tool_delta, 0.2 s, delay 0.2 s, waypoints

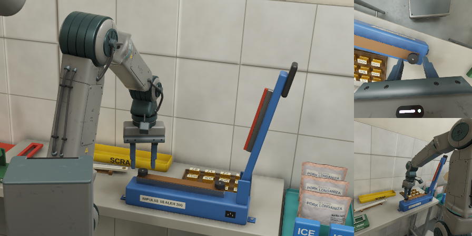R -62 641 1277, 0 100 0, -99 0 -14, 44. Base. Camera 1602, 2 36 93, 100 -5 0

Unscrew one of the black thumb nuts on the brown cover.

R500501519500498500500 B500500500
